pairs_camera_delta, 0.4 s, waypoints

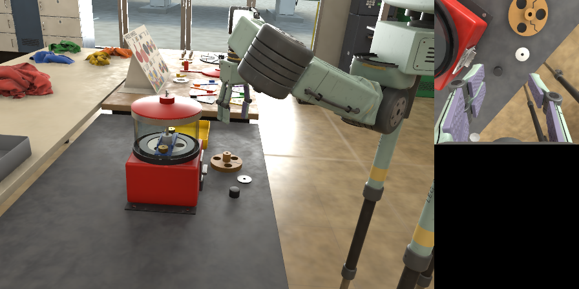R 48 -84 993, -6 91 42, 84 -18 52, 60. Base. Camera 554, 6 -91 -42

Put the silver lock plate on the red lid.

position x=+38 y=+140 z=+81 rotation rx=+0.1 ry=-1.7 rz=-1.1
